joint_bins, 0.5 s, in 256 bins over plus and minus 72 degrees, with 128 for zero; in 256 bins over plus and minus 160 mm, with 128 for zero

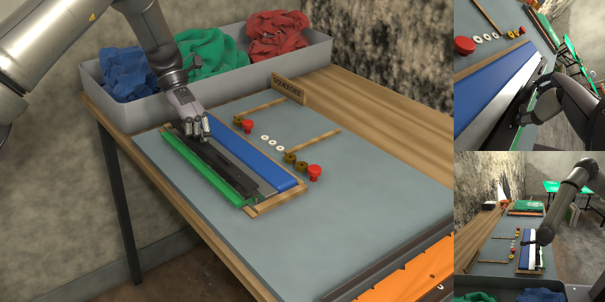R joints 124 -10 32 88 -56 -74 155, 472 -34 56, 1 0 -100, 0 -100 0, 23, tips 13 15 91, 13 63 92, 5 38 53, -8 36 47. Torso joints 748. Base. Camera 85 -756 582, 44 69 -57, 83 -55 -3

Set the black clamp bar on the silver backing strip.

125 127 127 127 128 130 129 25 128 128 128 128 128 128 128 128 128 128 128 128 128 128 128 128
